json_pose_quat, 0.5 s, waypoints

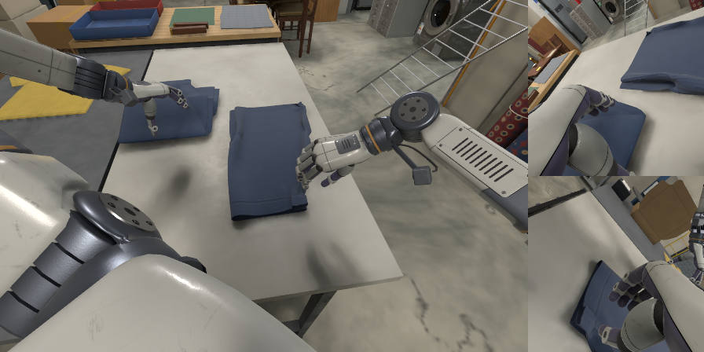R 444 191 107, -5 28 -96, -77 60 21, 32, tips 15 23 124, 21 70 126, 4 71 125, -12 71 122, -28 73 109. L 358 614 126, 20 2 -98, -97 -10 -20, 96, tips 16 12 123, 21 -106 124, 4 -106 126, -13 -107 121, -28 -104 102. Base. Head 41 49. Camera 109 52 520, 50 44 -75, 66 -75 0
{"right": {"position": [0.444, 0.191, 0.107], "rotation": [0.039, -0.424, 0.894, 0.137], "gripper": 0.032, "thumb": [0.015, 0.023, 0.124], "index": [0.021, 0.070, 0.126], "middle": [0.004, 0.071, 0.125], "ring": [-0.012, 0.071, 0.122], "little": [-0.028, 0.073, 0.109]}, "left": {"position": [0.358, 0.614, 0.126], "rotation": [0.074, -0.739, 0.666, -0.068], "gripper": 0.096, "thumb": [0.016, 0.012, 0.123], "index": [0.021, -0.106, 0.124], "middle": [0.004, -0.106, 0.126], "ring": [-0.013, -0.107, 0.121], "little": [-0.028, -0.104, 0.102]}, "base": [0.000, 0.000, 0.000], "head": [0.721, 0.849]}

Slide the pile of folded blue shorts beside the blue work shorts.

{"right": {"gripper": 0.033, "ring": [-0.013, 0.071, 0.122]}, "left": {"position": [0.322, 0.614, 0.099], "rotation": [0.037, -0.833, 0.551, -0.030], "thumb": [0.015, 0.012, 0.123], "little": [-0.028, -0.104, 0.103]}}
